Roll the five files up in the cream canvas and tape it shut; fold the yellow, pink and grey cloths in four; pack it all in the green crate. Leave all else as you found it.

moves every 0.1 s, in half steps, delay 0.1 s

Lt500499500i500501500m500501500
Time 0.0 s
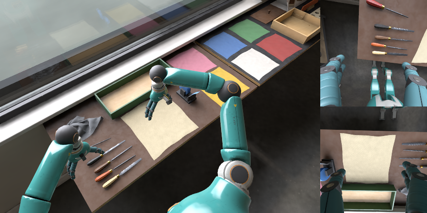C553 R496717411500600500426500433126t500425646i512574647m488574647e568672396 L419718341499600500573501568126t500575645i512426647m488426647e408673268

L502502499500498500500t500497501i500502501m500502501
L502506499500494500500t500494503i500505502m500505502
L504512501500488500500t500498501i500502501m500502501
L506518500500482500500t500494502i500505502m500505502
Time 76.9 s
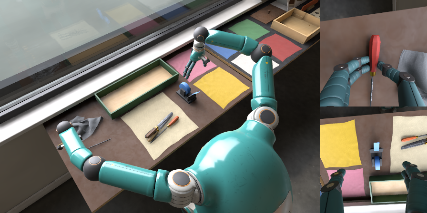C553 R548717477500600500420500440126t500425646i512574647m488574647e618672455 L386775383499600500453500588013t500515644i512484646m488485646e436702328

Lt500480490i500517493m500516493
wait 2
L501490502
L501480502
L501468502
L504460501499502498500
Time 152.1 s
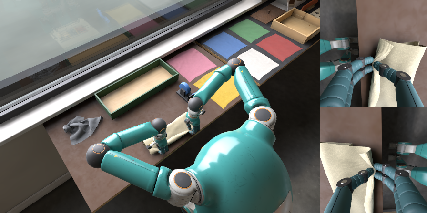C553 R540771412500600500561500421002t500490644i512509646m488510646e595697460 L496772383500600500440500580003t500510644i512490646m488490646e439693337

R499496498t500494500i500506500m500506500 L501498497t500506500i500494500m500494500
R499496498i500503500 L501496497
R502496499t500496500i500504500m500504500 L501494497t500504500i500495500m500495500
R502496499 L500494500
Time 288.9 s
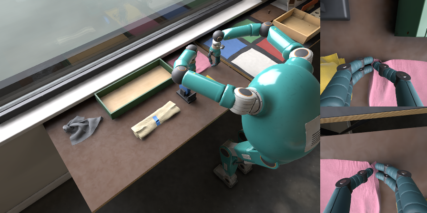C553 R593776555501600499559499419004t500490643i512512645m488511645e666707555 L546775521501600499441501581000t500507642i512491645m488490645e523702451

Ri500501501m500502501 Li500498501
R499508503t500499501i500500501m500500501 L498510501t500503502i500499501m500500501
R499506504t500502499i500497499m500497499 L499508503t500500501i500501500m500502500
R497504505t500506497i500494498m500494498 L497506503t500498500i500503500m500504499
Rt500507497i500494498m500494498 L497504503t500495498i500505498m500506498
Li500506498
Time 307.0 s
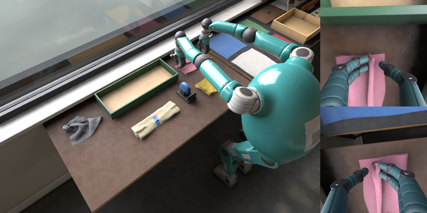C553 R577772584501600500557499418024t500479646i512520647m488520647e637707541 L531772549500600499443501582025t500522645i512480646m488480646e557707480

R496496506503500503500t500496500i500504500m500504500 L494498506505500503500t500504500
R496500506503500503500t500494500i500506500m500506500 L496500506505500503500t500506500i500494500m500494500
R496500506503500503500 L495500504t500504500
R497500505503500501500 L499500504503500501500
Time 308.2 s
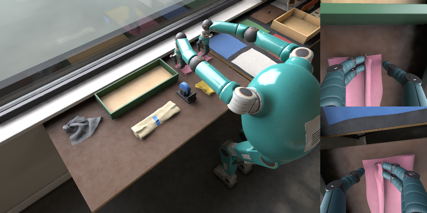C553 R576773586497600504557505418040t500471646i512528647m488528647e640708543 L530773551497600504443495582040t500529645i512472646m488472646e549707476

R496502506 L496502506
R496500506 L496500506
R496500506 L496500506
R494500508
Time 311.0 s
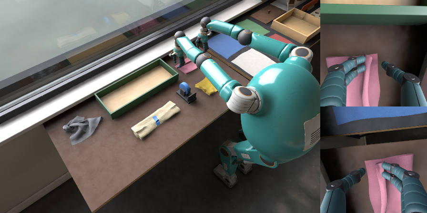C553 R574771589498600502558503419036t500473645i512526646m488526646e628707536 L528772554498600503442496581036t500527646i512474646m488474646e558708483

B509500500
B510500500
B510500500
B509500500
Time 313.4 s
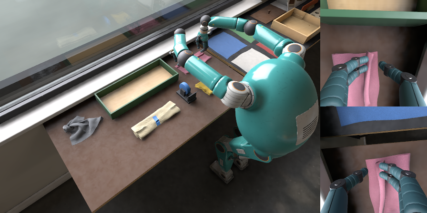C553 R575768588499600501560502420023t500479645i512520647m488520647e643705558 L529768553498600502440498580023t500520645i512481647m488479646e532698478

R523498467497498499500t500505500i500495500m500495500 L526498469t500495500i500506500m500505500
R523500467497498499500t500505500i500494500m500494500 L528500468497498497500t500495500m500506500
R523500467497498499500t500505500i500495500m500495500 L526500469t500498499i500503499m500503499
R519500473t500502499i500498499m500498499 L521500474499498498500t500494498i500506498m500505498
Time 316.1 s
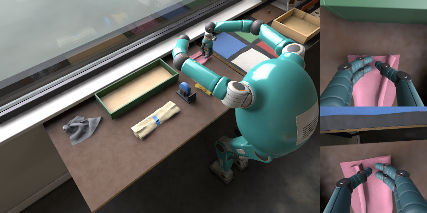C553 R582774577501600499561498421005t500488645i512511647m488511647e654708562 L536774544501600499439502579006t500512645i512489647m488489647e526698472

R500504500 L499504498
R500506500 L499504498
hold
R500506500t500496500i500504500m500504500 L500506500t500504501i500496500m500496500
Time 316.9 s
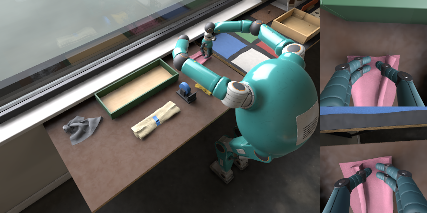C553 R582775578501600498561498421009t500487644i512513645m488513646e654709562 L536774545501600499439502579011t500514645i512485646m488486647e527699473

R496504506t500489502i500511502m500509501 L496504506t500511501m500495500
Rt500488502i500511502m500509501 L496504506t500511501i500497501m500495500
R496504506t500486502i500512502m500510501 L496504506t500511501i500497501m500495500
Rt500486501i500512502m500510501 L496504506t500512500i500495500m500495500
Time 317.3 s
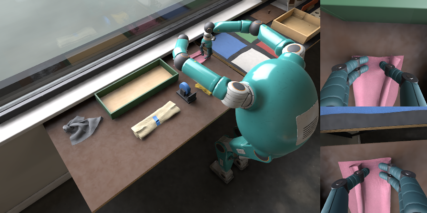C553 R581775578501600498561498421022t500481645i512520646m488521646e653709562 L535774546501600499439502579026t500523645i512480647m488480647e527699473

R496506506t500485501i500513502m500509501 L496504506t500510501m500496500
R496506506t500483501i500515501m500510500 L496504506t500510501i500493500m500495500
R496506506t500484501i500515501m500510500 L496504506i500494500
R497504505t500486500i500516501m500511500 L495506504t500508500i500494500m500495500
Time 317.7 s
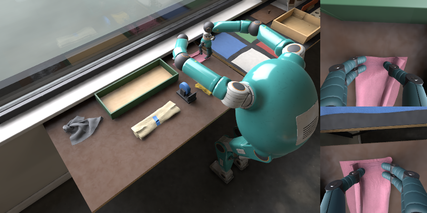C553 R580775580501600498561498421038t500472644i512526646m488527646e652709561 L534774547501600499439502579039t500531645i512475646m488475647e528700474

R497504505t500486501 L495504504m500496500
R496504506t500486501i500514501m500508501 L496504506t500508501i500492501m500495500
R496506506t500493501i500507501m500501501 L496504506i500492501m500496500
R497506503t500507500i500497500m500494500 L496504506i500493501
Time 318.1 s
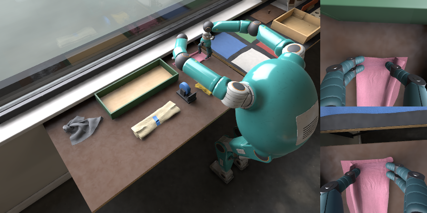C553 R580775581501600498561498421060t500460645i512536646m488538647e651709561 L533774548501600499439502579049t500536645i512470646m488470647e529700475

R497506503t500514499i500491500m500490499 Lt500504501i500494500
R499506503t500515498i500489499m500490498 Lt500499500i500502500m500502500
Rt500511498i500490499m500492499 Lt500494499i500507499m500505499
Rt500506499i500492499m500494499 Lt500490499i500510499m500508499
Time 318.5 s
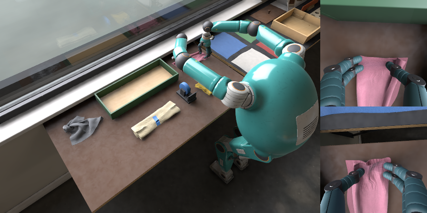C553 R579775581501600498561498421038t500473644i512529645m488528646e650709561 L533774548501600499439502579051t500536645i512467647m488470647e529700475

Rt500502500i500496500m500497500 Lt500490499i500509499m500508499
Rt500501501i500497501 Lt500492499i500507499m500506499
Rt500499501i500499501m500500501 Lt500496500m500504500
Rt500499501 L500504500i500503500
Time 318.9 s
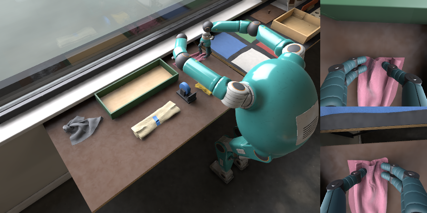C553 R579775581501600498561498421031t500476644i512524645m488525645e650709561 L533774548501600499439502579032t500526644i512477645m488478645e529701476

Lt500500501i500501501
Rt500499501 Lt500501501
R501502502t500498501i500500501 L500502500
R501494502m500501500 L500494500t500503501i500496501m500496501
R499484503 L500484500t500507501i500491501m500490501
R498474501502500499500t500497500i500503500m500503500 L500476500t500508500i500489500m500488500
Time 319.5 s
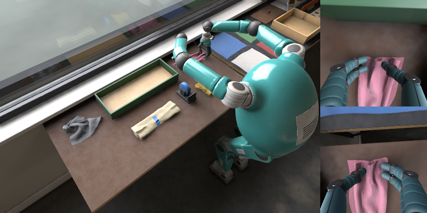C553 R579775581501600498561498421033t500474645i512524646m488525646e650709561 L533774548501600499439502579031t500527645i512477646m488479646e529700475

R501468497t500493500i500507500m500507500 L501472497t500506500m500491500
R504466494t500492500i500509500m500508500 L506470494m500495500
R508464491 L513466488
R511462488i500504500 L519460479
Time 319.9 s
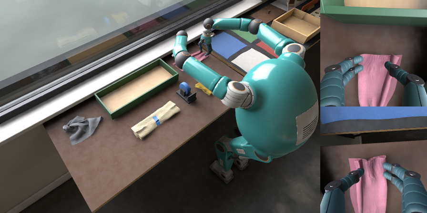C553 R580768581501600499561499421045t500468645i512530646m488531646e651705561 L534768548501600499439502579050t500534645i512467646m488468646e528697474

R513464488t500498500 L522464476
R508480491 L512480486
R501494497 L503496497
hold
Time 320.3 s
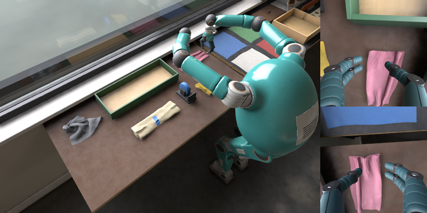C553 R582761578501600500561499421051t500465645i512533646m488534646e654702563 L537761544501600499439501579051t500534645i512467646m488467646e525692471

hold
R489506512500502500500 L486506521500502500500t500499500i500501500m500501500
R479514526501504502500t500504500i500497500m500497500 L469514541503504501500t500496500i500503500m500503500
R476518531503504501500t500503500 L465520547503506501500t500497500
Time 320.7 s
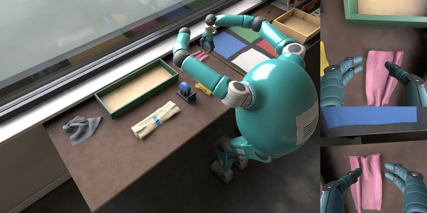C553 R581761579501600499561499420051t500465645i512533646m488534646e653702562 L536761545501600499439502579050t500534645i512467646m488467646e527693472

R478518528503504501500t500504500i500495500m500496500 L465520543503506501500i500502500m500502500
R481516521503506501500t500504500i500495500m500496500 L474518536503504503500t500494499i500505499m500504499
R487518517503506501500t500504500i500495500m500496500 L478518528503504503500t500495500i500505500m500505500
R490520514503504501500t500504500i500495500m500496500 L481520521503504503500t500495500
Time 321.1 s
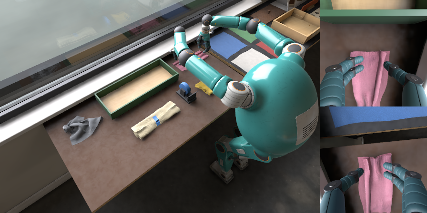C553 R576765585500600500558500418043t500469645i512529646m488530646e646704560 L529766555501600500442500582043t500530645i512470646m488470646e535699480

R492520509503502501500t500504500i500496500m500496500 L488522514t500496501i500504501m500504501
R493522504t500504500i500496500m500496500 L492524509501502502500t500497500i500504500m500504500
R497526503t500504500i500496500m500496500 L496526506t500497500i500502500m500502500
R499526503t500504500m500496500 L496524506i500503500m500503500
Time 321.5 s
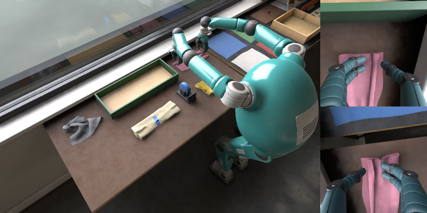C553 R574770587500600502556502417033t500474645i512524646m488525646e643706558 L526770558499600501444499583032t500525646i512475647m488475647e540703484

R499520503t500501500i500500501m500500501 L497518505t500497499
R498510501t500504499i500497499m500498499 L499510503t500494498i500505499m500505499
Rt500501500i500499500m500498500 Lt500499500i500501500m500501500
Rt500502500i500498500 Lt500501501
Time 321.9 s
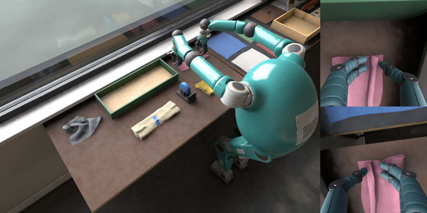C553 R574774588499600502556502417027t500477645i512521647m488523646e642709557 L526774559499600501444499583025t500521645i512478646m488478646e543706486

Rt500504499i500496499m500496499 Lt500500501i500502500m500502500
R501502502500502500500t500506499i500495499m500496499 L500502500t500498500
Rm500496499 Lt500499500m500502500
Rt500504499i500497499 Lt500498500
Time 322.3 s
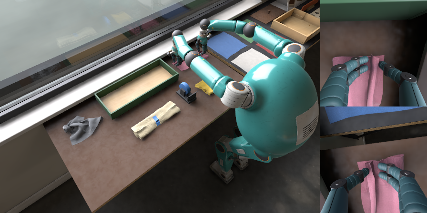C553 R574774588499600502555502417018t500483644i512517646m488518645e642709557 L526774559499600501444499583022t500520645i512480646m488481646e543706486

Ri500497500m500497500 Lt500494498i500504499m500504499
hold
Rt500502500i500497500m500498500 Lm500504499
Rt500502500m500498500 L500502500t500497500i500503500
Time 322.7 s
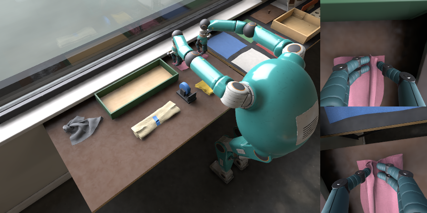C553 R574774588499600502555502417013t500485643i512515646m488516645e642709557 L526774559499600501444499583014t500515644i512483645m488484646e543706486

Rt500502500i500497500m500498500 Lt500498500m500502500
Rt500502500m500498500 Lt500498500m500502500
R500502500t500502500i500497500m500498500 Lt500498500i500503500m500503500
Rt500503500i500497499m500497500 Lt500497500
Ri500497499
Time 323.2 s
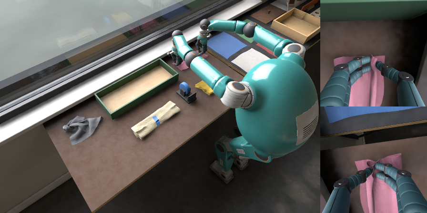C553 R574774588499600502555502417007t500488644i512512646m488513645e642709557 L526774559499600501444499583010t500513644i512485646m488487645e543706486

Rt500502499m500497499 Lt500497499i500504499m500502499
Rt500502500i500498500 Lm500502499
Ri500498500
Rt500501500 Lm500502500
Rt500501500i500498500m500498500
Rt500501500
hold
Rt500502500i500498500m500498500 Lt500498500
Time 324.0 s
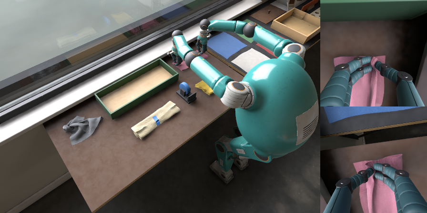C553 R574774588499600502555502417000t500492643i512507645m488509645e642709557 L526774559499600501444499583006t500511643i512486646m488489645e543706486

hold
Rt500504499i500497499m500497500 Lt500496499i500505499m500502500
Rt500506498i500495498m500495499 Lt500493497i500507498m500504498
R498498501i500494498 Li500507498
R500496500t500506497m500495498 L500500500i500506498m500504499
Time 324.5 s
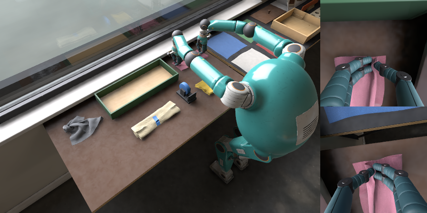C553 R574774588499600502555502417000t500494643i512506645m488507645e642709557 L526774559499600501444499583000t500508643i512489645m488491644e543706486

R500494500499498503500i500494498 L500494500
R502492499m500495498 L502490499i500504499
R501490497500500500500 L503488497t500495498
R503484495 L504484494i500504499
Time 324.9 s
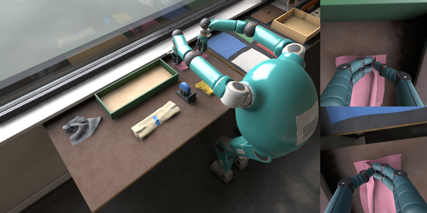C553 R574773588498600501556502417000t500494643i512506645m488506645e643708558 L526773559499600501444499583000t500508643i512491645m488491645e542705485

R506480494 L506480492
R508480493 L507478489m500505498
R510478491 L510478486
R510476486 L513476481
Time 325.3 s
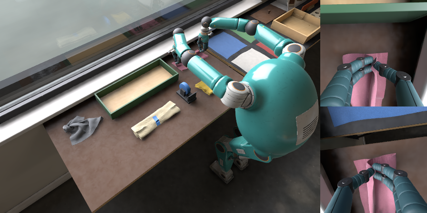C553 R575768586499600502556502417000t500494643i512506645m488506645e645706559 L527769557499600501444498583000t500508643i512491645m488491645e538702482

R513474483 L515474476
R514474479 L519472473
R516474478 L521474472
R518476477 L521476472
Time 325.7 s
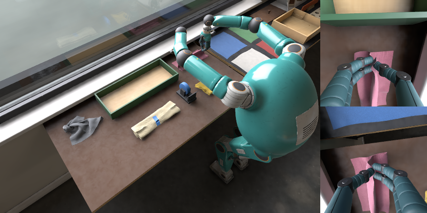C553 R578763582499600502556502417000t500494643i512506645m488506645e650703561 L531763551499600502444498583000t500508643i512491645m488491645e531696477

R518480477 L521480472
R520482477 L520482471
R521484474 L522484470499500498500
R521484472 L524484469
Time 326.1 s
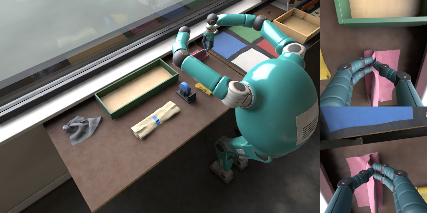C553 R582758577499600502556502417000t500494643i512506645m488506645e656701563 L535759545499600502444498583000t500508643i512491645m488491645e525691471

R522486472 L525484467
R524486469 L525486467e486478475
R522490472 L522490470
R512494486 L513494481
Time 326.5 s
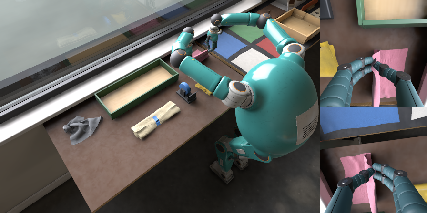C553 R587755570498600502556502417000t500494643i512506645m488506645e662699565 L540756538499600502444498583000t500508643i512491645m488491645e522687465

R503500497
hold
hold
hold
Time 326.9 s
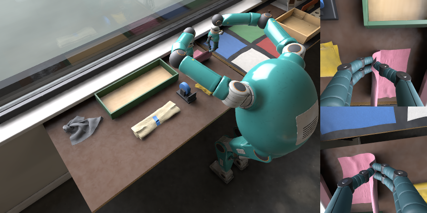C553 R588755569499600502556502417000t500494643i512506645m488506645e663698565 L541755537499600502444498583000t500508643i512491645m488491645e521686464

hold
hold
R503494497 L501496497
R508490491 L504492494
R512484486499498498500 L507488489500498500500
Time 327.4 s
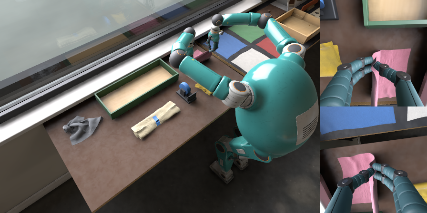C553 R588755569499600502556502417000t500494643i512506645m488506645e664698565 L542755536499600502444498583000t500508643i512491645m488491645e521686464

R515482482497496499500 L510486484
R517482480 L511484482497498499500
R520484477499498498500 L515486481497498499500
R522484476499498498500 L515488481497496499500
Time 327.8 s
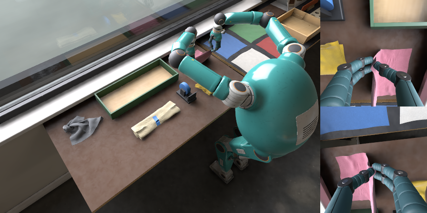C553 R591751565499600501557501418000t500494643i512506645m488506645e666696566 L544752533499600501443499582000t500508643i512491645m488491645e520684462

R521486474497498499500 L514488479
R521488474 L517490476
R521490474 L517494476
R519494475 L517496476
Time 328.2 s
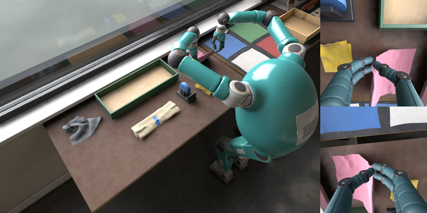C553 R596748560500600500558500419000t500494643i512506645m488506645e670695566 L547749528500600500442500581000t500508643i512491645m488491645e519682459

R518496477 L517496476
R515496481 L513498481
R512498486 L510498486
hold
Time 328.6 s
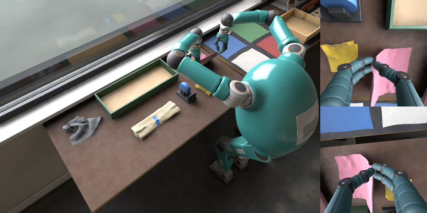C553 R600746554500600500558500419000t500494643i512506645m488506645e673694566 L551749523500600500442500581000t500508643i512491645m488491645e517680456

R502500499 L501500497
hold
hold
R506498487 L506500487
R513500475 L517500474
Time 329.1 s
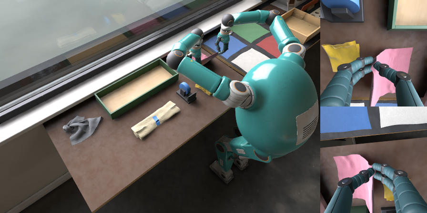C553 R600746554500600500558500419000t500494643i512506645m488506645e674694566 L551748522500600500442500581000t500508643i512491645m488491645e517680456

R515500468 L522498464
R514500466e508490499 L521500462e493488479
R512500471 L517500469
R508500480 L514502477
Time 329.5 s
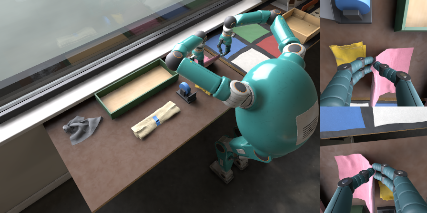C553 R603746547500600500558500419000t500494643i512506645m488506645e675693566 L555749515500600501442499581000t500508643i512491645m488491645e515679452

R501508496 L506510492
R492514509 L496520506
R485520519497498499500 L488528514497500497500
R479522526497498497500 L483530520
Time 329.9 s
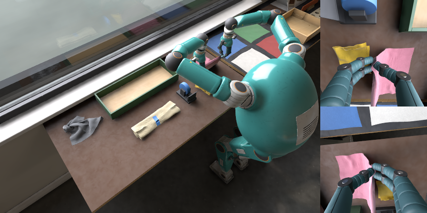C553 R604748546500600500558500419000t500494643i512506645m488506645e675693566 L556751513500600500442500581000t500508643i512491645m488491645e515679451

R476520529495500497500 L483528524495500497500
R476518531494500496500 L479524526494500496500
R479518532494500496500 L479520526494500494500
R478520530492500496500 L479516526492500494500
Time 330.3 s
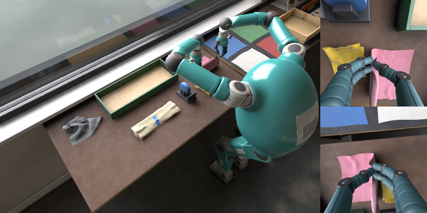C553 R599752552503600496559495419000t500494643i512506645m488506645e671696566 L553757518503600496442505581000t500508643i512491645m488491645e516684455

R478520530492500494500 L481514527492500496500
R478520530492500494500 L479514528492500496500
R478520530494500494500 L479512528494500494500
R478522528494500494500 L481514527494500494500
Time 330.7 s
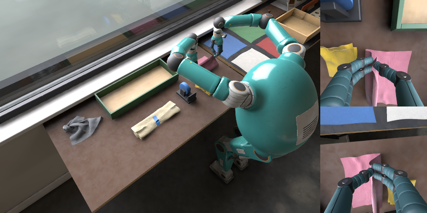C553 R594757558507599489558487420000t500494643i512506645m488506645e665700565 L548760524507599490442512581000t500508643i512491645m488491645e518688460

R478522528494500496500 L481516525492500496500
R478522530494500496500 L483518524492500496500
R480522529494500496500 L483520524494500496500
R479522528494500496500 L482520523494500496500
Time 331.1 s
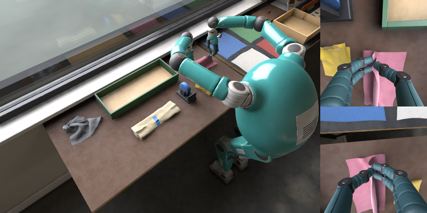C553 R590761565511598484558480421000t500494643i512506645m488506645e657703563 L545763530511598484443519580000t500508643i512491645m488491645e522693466

R481524525494500496500 L484518522494500496500
R482522523494500496500 L487518519494500496500
R485516519495500497500 L490516514495500497500
R490512514497500499500 L492512509
